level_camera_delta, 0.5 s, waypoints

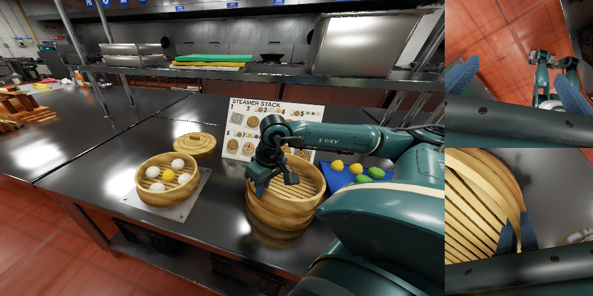R 117 371 310, 0 100 -1, -83 -1 -56, 7. L -523 75 -11, 0 100 0, 85 0 53, 110. Base. Head -32 34. Camera 1284, 0 56 83, 100 0 0

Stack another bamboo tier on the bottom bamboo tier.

R316468521501485500493 L500500500 B500500500
